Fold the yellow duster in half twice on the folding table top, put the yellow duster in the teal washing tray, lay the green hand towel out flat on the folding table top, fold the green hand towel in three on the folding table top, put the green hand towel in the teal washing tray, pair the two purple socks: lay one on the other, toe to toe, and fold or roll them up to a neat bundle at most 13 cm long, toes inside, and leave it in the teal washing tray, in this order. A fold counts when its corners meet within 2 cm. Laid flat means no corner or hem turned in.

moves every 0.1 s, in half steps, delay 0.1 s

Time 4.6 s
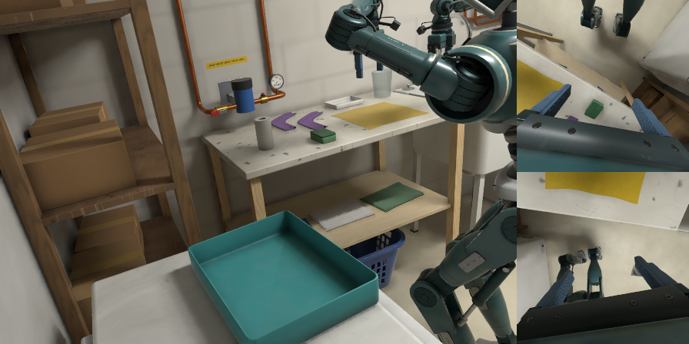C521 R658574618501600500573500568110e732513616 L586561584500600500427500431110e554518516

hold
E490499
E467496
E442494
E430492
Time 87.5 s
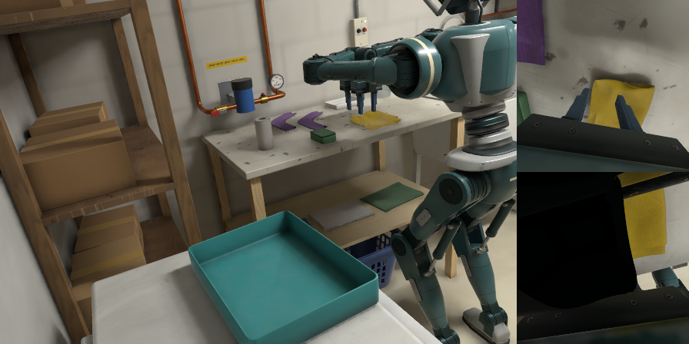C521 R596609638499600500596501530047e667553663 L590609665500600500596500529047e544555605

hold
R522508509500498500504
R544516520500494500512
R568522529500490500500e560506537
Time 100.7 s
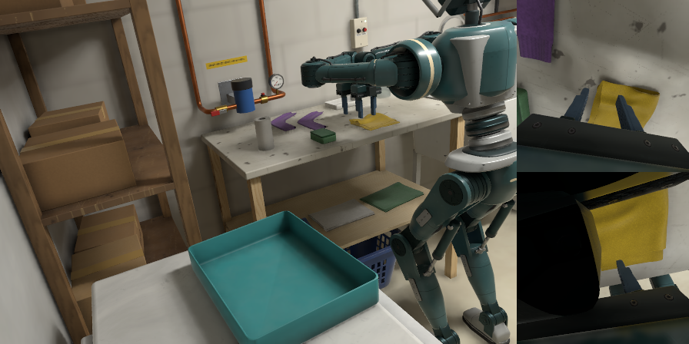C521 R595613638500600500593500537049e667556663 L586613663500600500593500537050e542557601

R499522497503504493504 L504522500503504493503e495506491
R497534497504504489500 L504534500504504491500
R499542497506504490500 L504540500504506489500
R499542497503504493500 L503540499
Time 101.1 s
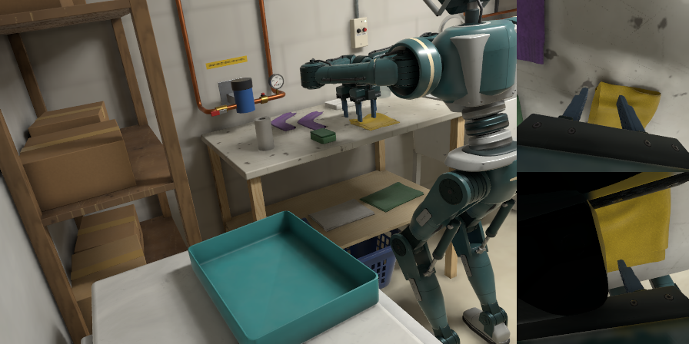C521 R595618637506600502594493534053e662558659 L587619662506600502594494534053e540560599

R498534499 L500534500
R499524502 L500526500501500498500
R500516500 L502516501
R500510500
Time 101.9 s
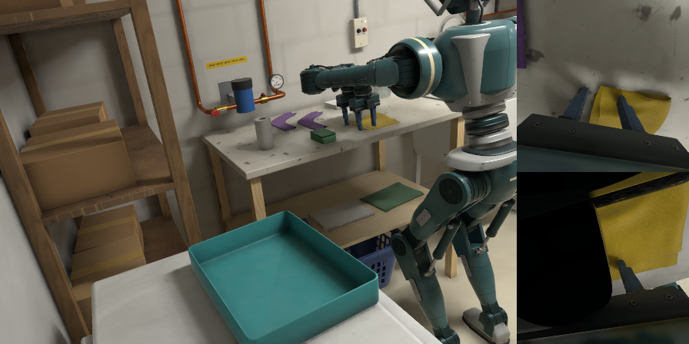C521 R595625637508600503594492533053e662561659 L587624662507600503594492533052e540562599

R513514505 L517514507
R517514507499498497485e508496507 L519514506500500496490
R513514505e508498507 L517514505500500496490
R511514504498500499490 L511514504501500498490e504500506
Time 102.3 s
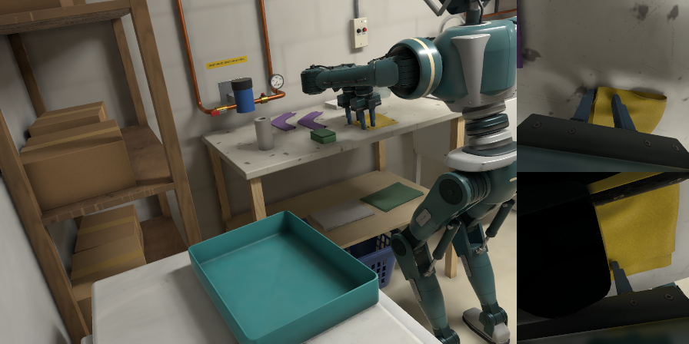C521 R597625638508600504594491533029e663560660 L588624663508600503594492533030e541563600

R513516505 L511514504500500500490
R513516505499500502490 L509516504499500502490
R513518505496500509500 L509518504496500509490
R512520507493502517493 L509520504493500519492
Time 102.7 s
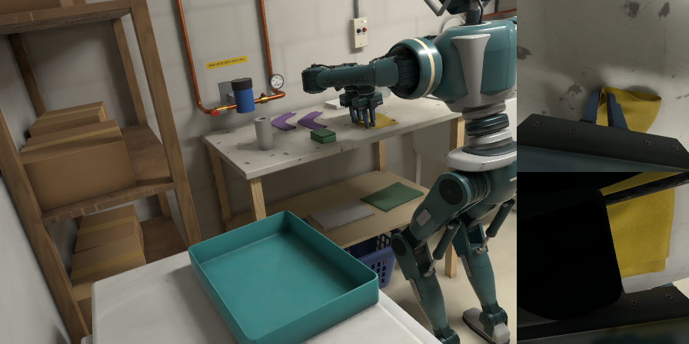C521 R598624638508600504594491533015e665559661 L591624664508600504594491533015e542562601

R517520507492502514493 L511520504491500516493
R516522509495500507495 L511522504494500510494
R512522507497500501495 L507522503498500506494
R510522506 L506522502499500502495
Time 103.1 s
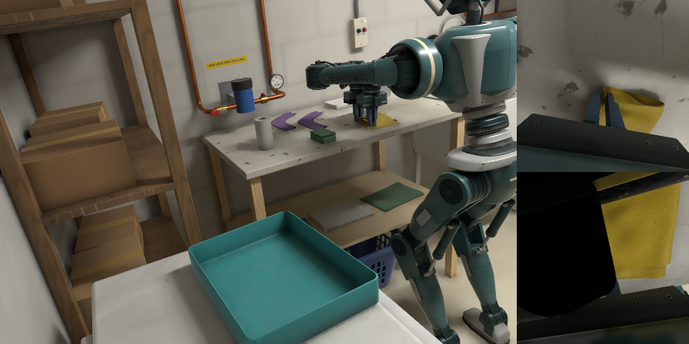C521 R600624639497600500594503533009e672560666 L593623664498600500594502533011e546561607

R512516507 L507516503
R514508508 L509506504497500501500
R520490508498500499500 L515490506
R525472508 L520474508499500502500
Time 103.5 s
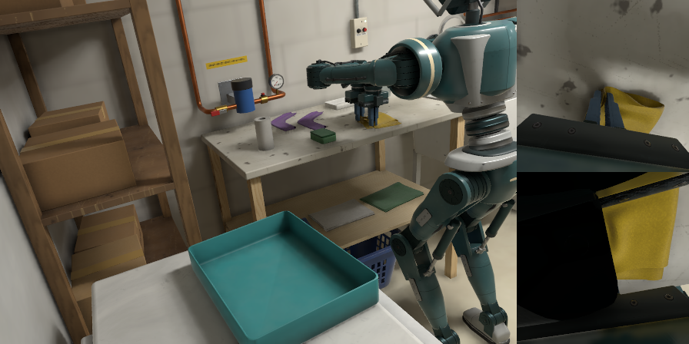C521 R602623640496600500594504533007e674560667 L594623665497600499594503533009e547560608

R525460508499500502500 L524462510499500502500
R520456508 L522458509
R515466506499500502500 L517466507499500502500
R512480503 L512480503
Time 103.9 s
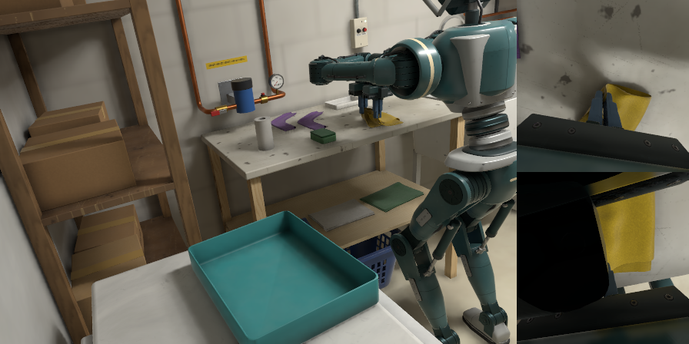C521 R607615642495600499594505533004e680555671 L599614667495600499594505533005e551556613

R506492502 L506490502
hold
hold
hold
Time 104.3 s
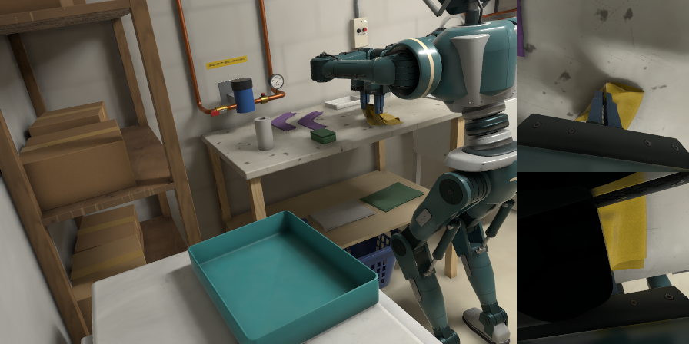C521 R608613642495600499594505533004e681555671 L600612667495600498594505533005e551555613

hold
hold
R496504499 L494506498
R491508496501500498500 L491510496501498498500
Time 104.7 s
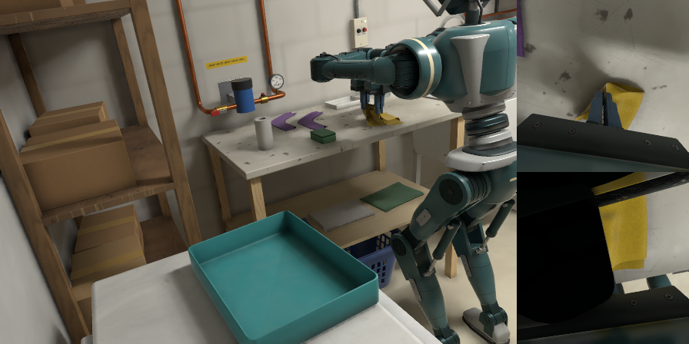C521 R608613642495600499594505533004e681555671 L600612667495600498594505533005e551556613

R483514493500500494500 L483514493502498494500
R478520491500500494500 L478518491502500494500
R476522490501500496500 L475524492502500494500
R480524492501500496500 L479526494501500496500
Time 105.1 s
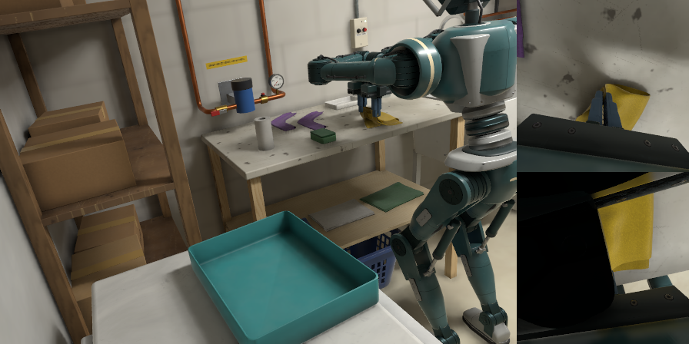C521 R604616640499600499594502533004e674557668 L596616666498600499594502533005e547558608

R485526494 L485524494
R491524496 L489524496
R494516498 L494518498
R496510499 L496512499
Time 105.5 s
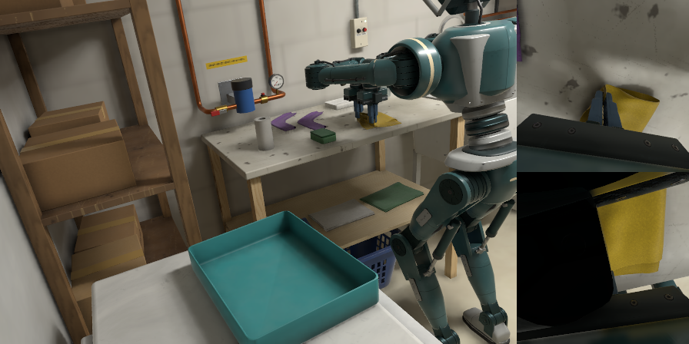C521 R601621639500600500594500533004e671559666 L593621665499600500594501533005e545561606

Le500500500
R499504502
hold
hold
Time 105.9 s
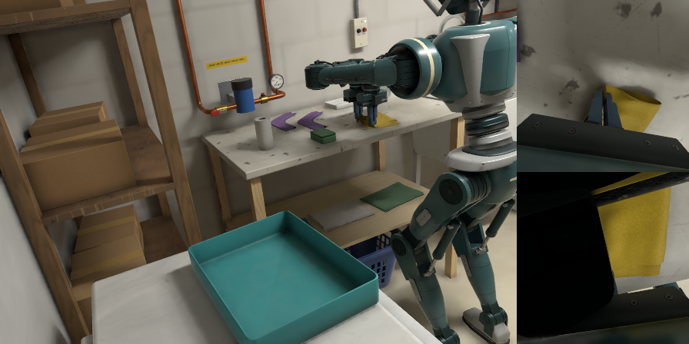C521 R601622639500600500594500533004e671560666 L593621664500600500594500533005e545560606

hold
hold
R498500499502500494500 L497506501502500494500
R498500499504500489500 L497506501503500488500
R496500499506500481500 L496504500505500483500
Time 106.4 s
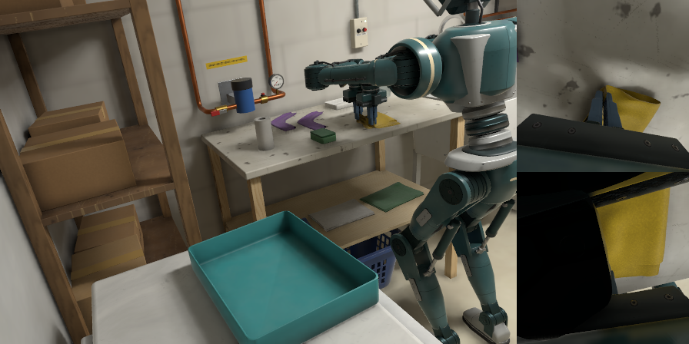C521 R601622639502600501594497533004e670559665 L593621664503600501594497533005e545561605

R498498499508500475500 L496504500508500475500
R498496499509500473500 L496504500509500471500
R498496499509500473500 L496504500510500474500
R498498499508500480500 L497502501508500480500
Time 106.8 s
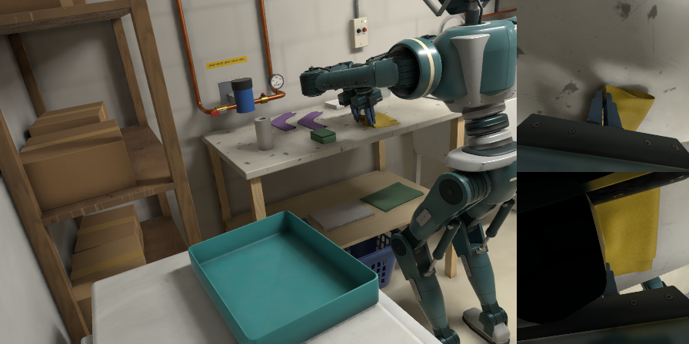C521 R600621639524597508591475532004e659558656 L592621664523597508591475532005e539565596

R498500499505500487528 L498502499505500487528
R500500500 L499502502502500494500
R502500501501500498500
hold
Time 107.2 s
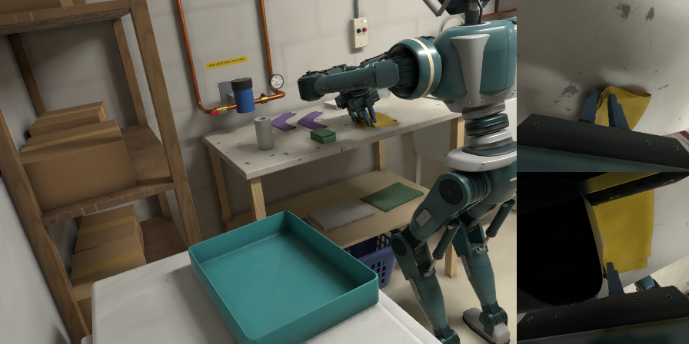C521 R600621639529595510590469531025e656558653 L592622665529595510590469531028e538566594

hold
hold
R498500499 L498500499
R494500498499500504500 L494500498499500504500
R489500496496500509500e504492506 L489500496497500507500
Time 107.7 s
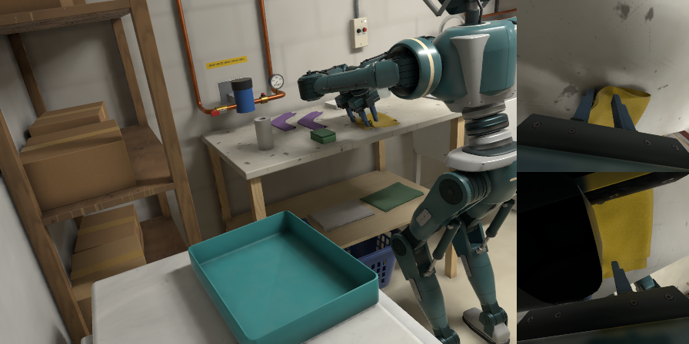C521 R600621639529595510590469531032e656558653 L592622664529595510590469531033e538566594

R479498494494500515500 L481498493494500515500
R471496493494500521500 L474496490492500520500
R471490491492500525500 L471490491492500525500e504472512
R475482492491500527510 L475482492491500527509
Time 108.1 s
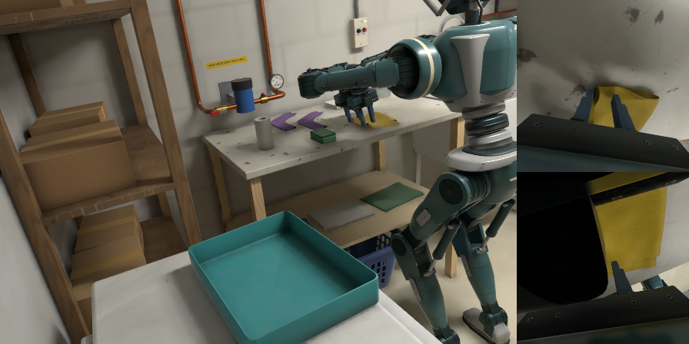C521 R595621637516598506593483532032e658557656 L587621663517598505593483533033e538562596

R490472498493500523500 L489472496491500522500
R506466502493500517516 L504466500493500517512
R513472505496500509500 L513472505496500509500
R514482503499500504500 L515482506499500504500
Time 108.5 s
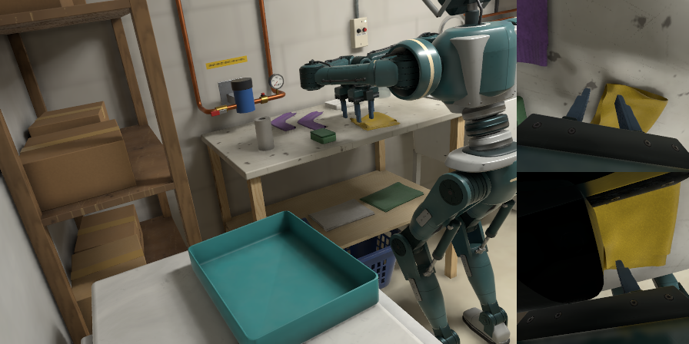C521 R594614637501600500594499533049e665555662 L585615662501600500594499533049e541557601

R508490501 L510492502
R504498501
hold
hold
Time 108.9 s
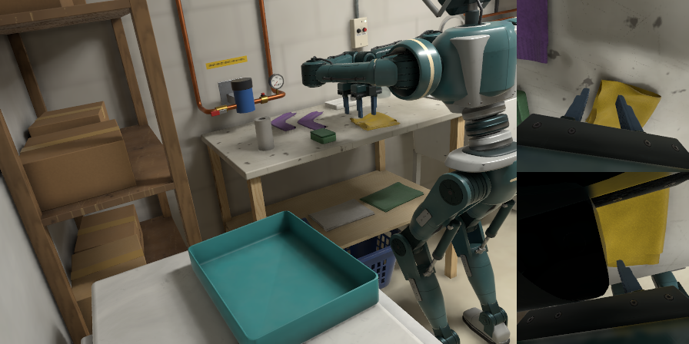C521 R595613637500600500594500533049e666555663 L587613663500600500594500533049e542556602

hold
R497510501501504496500 L501510503501502496500
R496522500503508493500 L503522503503506493500
R494536500502510490500 L506534502502510490500
R494544500502510490500 L507542503502512490500
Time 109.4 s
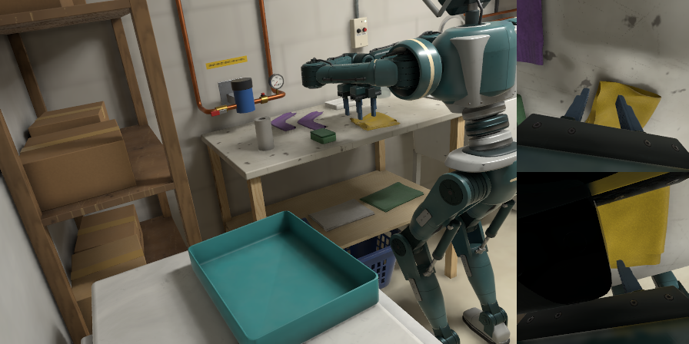C521 R595616637504600501596496529049e663557660 L588616663504600501595496530049e541559601

R497542501503508493500e482512486 L506542502503508493500
R499534502 L502534501e498512495
R499524502 L500524500
R501516498 L500514500
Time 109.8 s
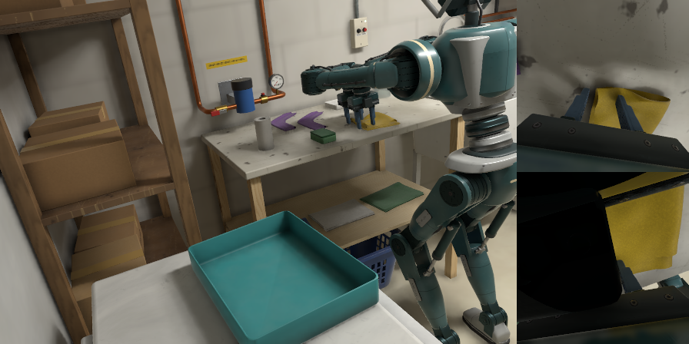C521 R594624638509600502597491525049e661559658 L588624663509600502596491525049e541562600

R498510499 L500514500
hold
R500510500498500499503
R500510500498500499503
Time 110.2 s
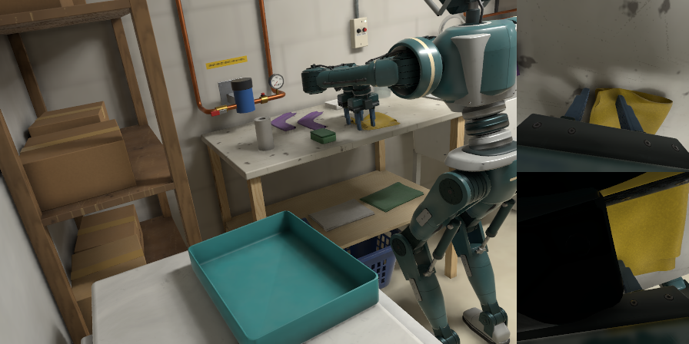C521 R594625638508600503597492525049e661559658 L588624663507600502596492525049e541563601

hold
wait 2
R503512499501500498491 L506512500500500496492
R506512500500500496483 L510512502500500494484
R510512502500500494500 L514512503501500492500
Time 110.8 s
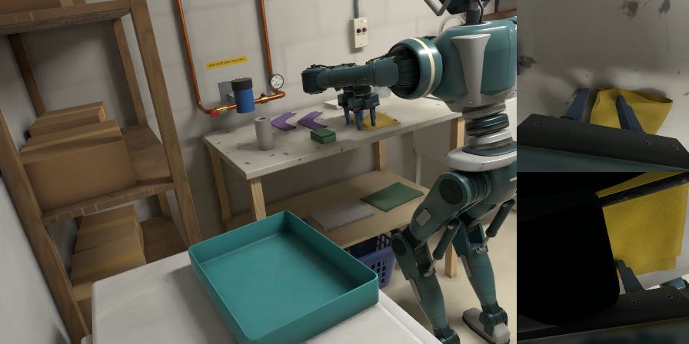C521 R594625638508600503597492524051e661559658 L588624663507600502596493526048e542563601

R516512504500498494483 L520512504502500490486
R516512504500498494500 L522512505502500490500
R514512503501500492490 L520512504502502490490
R514512503501500492500 L522512505503502488500
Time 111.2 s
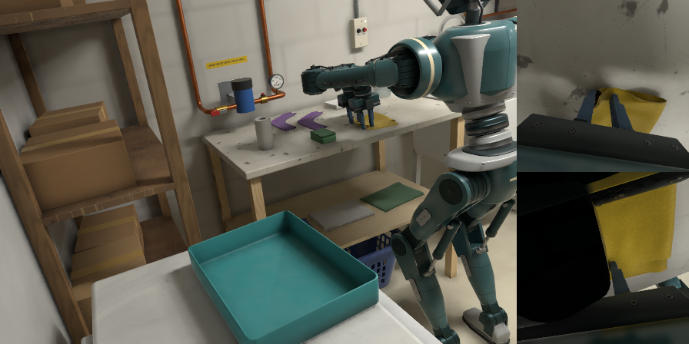C521 R596625638512599504596487525023e661559658 L590624664511599503596489526022e541563600

R514514503500500494490 L520514504502500490491
R514514503 L520514504502500494500
R511516504497500501494 L514514503499500502495
R513518505497500507494 L511516504498500506495
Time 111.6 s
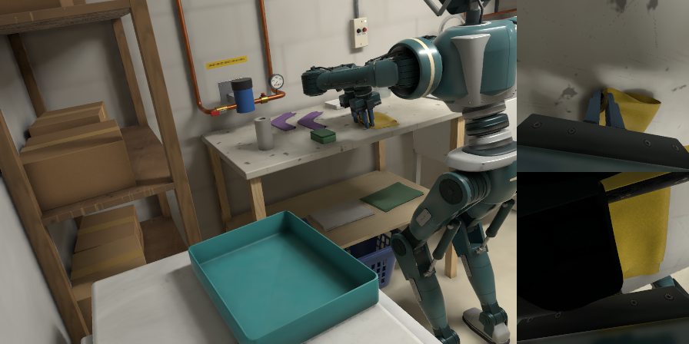C521 R598624639515599505596484525010e661558659 L593624664515599504596485525008e542564601

R514520503496500509500 L509518504496500509500
R512520503496502505500 L507516503
R510518502497502501500 L506514502
R510512502497500501500 L506508502499500504490
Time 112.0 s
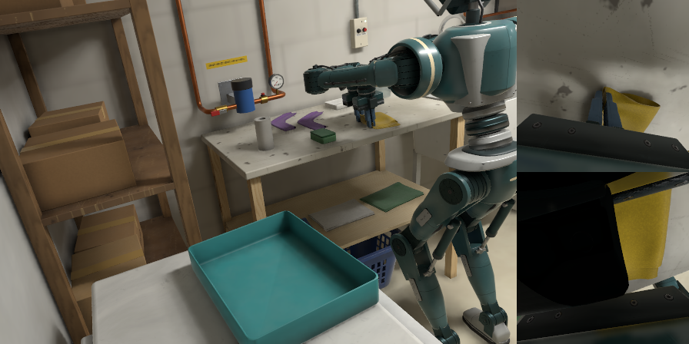C521 R600624639510599503596490525006e665558662 L595624665510599503596489525005e544563604

R514504503497500503500 L512500503498500506500
R522486505494500509490 L519482506496500509500
R528468505495500513500 L525464508497500514500
R530456506497500514500 L529456509498498516500
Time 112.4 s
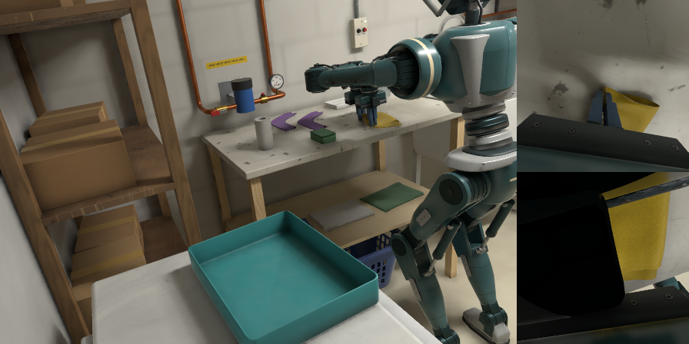C521 R602623640506600502597494525004e670558665 L597623665506600501597494525004e546562607

R526456506497500514500 L527456509497498514500
R519466506496500509500 L519466507498500510500
R512480503496500505500 L511478504500500506500
R504492500 L506490502499500504500
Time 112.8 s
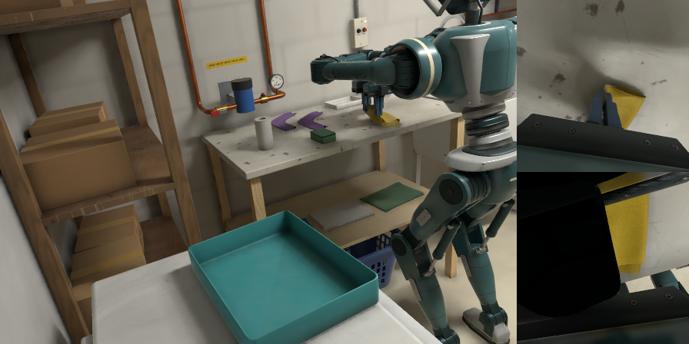C521 R608613641496600499597504525004e681554671 L603613667496600499597505526004e552556614

hold
R501500498500500500500
hold
hold
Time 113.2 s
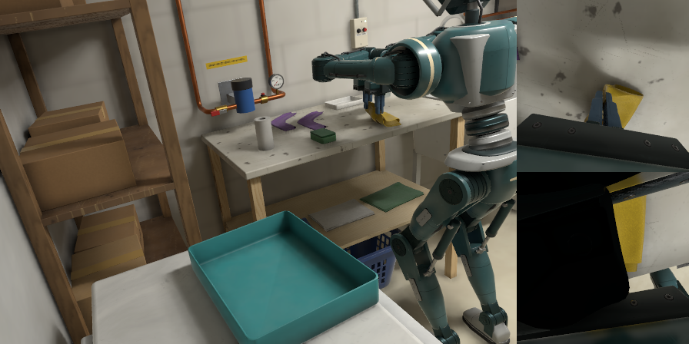C521 R609613641495600499597505525004e681554671 L603612667495600498597506526004e553556615

hold
hold
R505492504500498500500 L501492503
R510480508500496500500 L503480508501498498500
R516462515501494498500 L509462515501494496500e507478505
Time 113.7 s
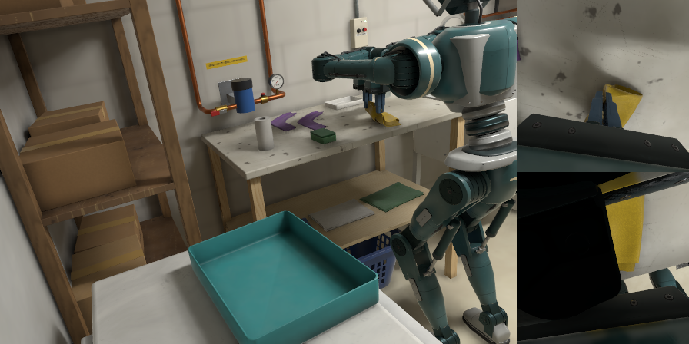C521 R609611642495600499596505526004e681553671 L603611668495600498596505526004e553556615

R521446522501492496500 L513448520503490497500e513468510
R530432527500490496500 L516434524503490497500
R537424532500488496500 L521426528502490494500
R542424534501490496500 L530424532502490494500
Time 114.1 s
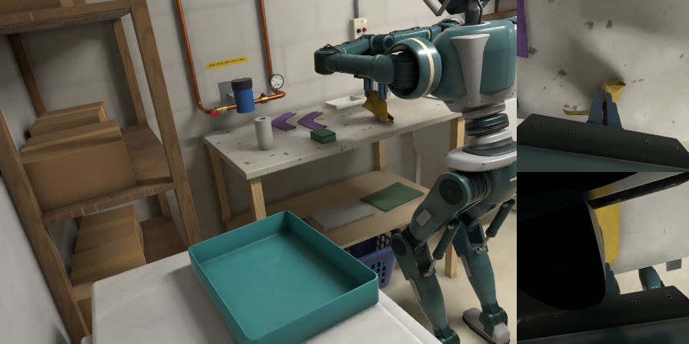C521 R616596648498600499594502533004e688546673 L607596673499600500594501533004e557548618

R549428535501494496500 L539428531501492498500
R556432533501496498500 L549432533
R558438532e554470505 L556438533
R553446528e553472502 L552446532
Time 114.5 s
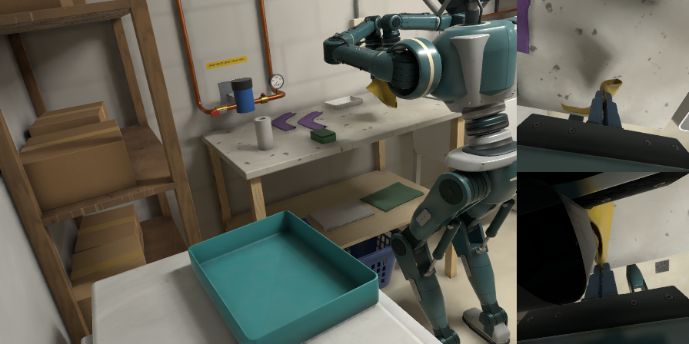C521 R626582655499600500593501537004e697541674 L616582679500600500593500537004e566542623

R545456522 L543456526
R532468517 L530468516503500499500
R520480510 L517480511
R507492505 L509492506
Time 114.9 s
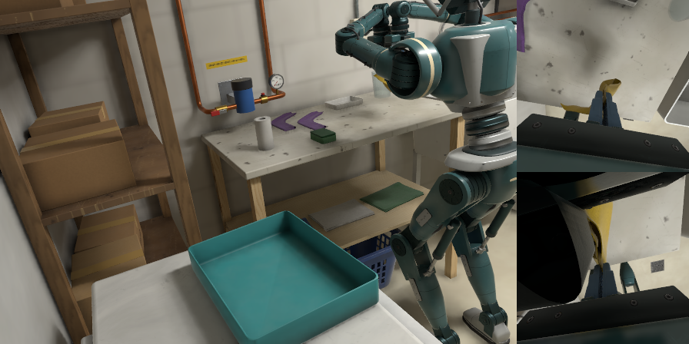C521 R635573660499600500593501536004e707536675 L625573684500600501593500537004e578537627

hold
L499500502
hold
hold
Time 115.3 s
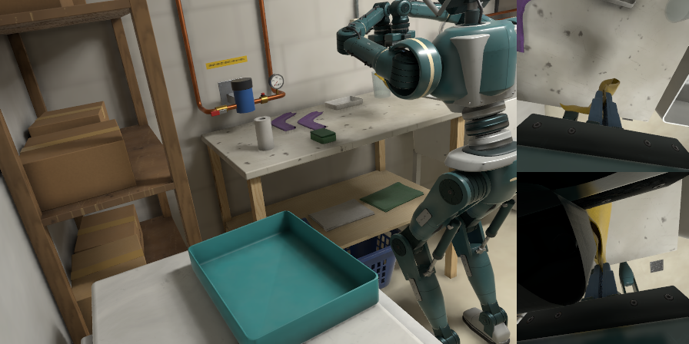C521 R635573660500600500593500536004e707536675 L625573684500600501593500537004e579536628

R501500498
hold
B499502504
B498505513
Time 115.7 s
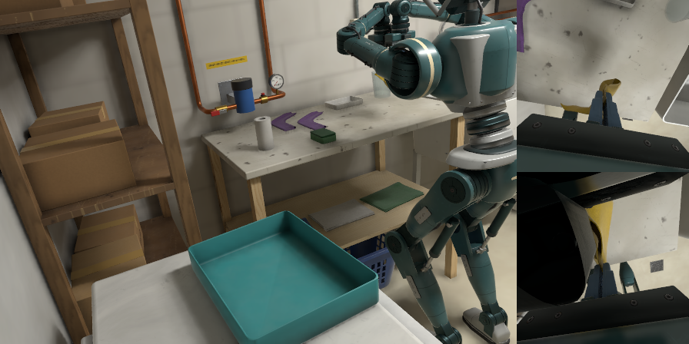C521 R635573660499600500593500536004e707536675 L625573684500600501593500537004e579536628

B496508524
B494512533
L498500499 B492515542
B490518550
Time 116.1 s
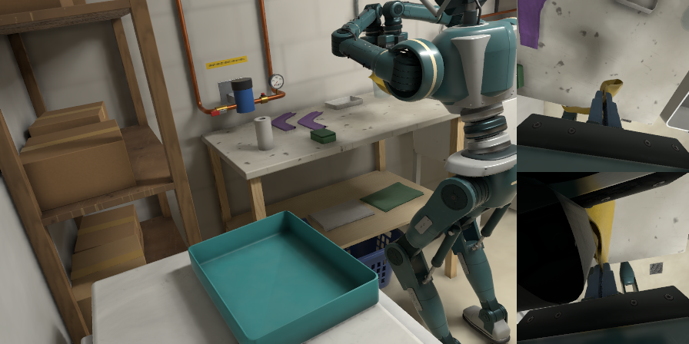C521 R625573654499600500590501544004e698536674 L613573677500600501590500544004e572536619

B489520558
B488523564
R500500500 B487525569
B486526573
